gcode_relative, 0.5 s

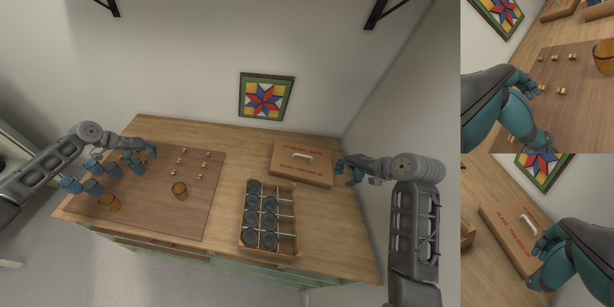R 665 -299 1035, 0 0 -100, 92 40 0, 34, tips 15 22 124, 23 71 125, 6 71 125, -10 41 67. L 583 482 996, 0 0 -100, -75 67 0, 70, tips 15 -4 124, 24 -89 125, 7 -89 125, -10 -40 66. Base. Camera 235 19 1573, 62 16 -76, 24 -97 0

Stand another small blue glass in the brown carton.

T1 G91 G1 X0.0 Y0.0 Z0.0 A0.0 B0.0 C0.0 S34.1
T2 G91 G1 X4.3 Y58.4 Z-7.6 A-0.2 B-0.1 C-0.5 S70.3
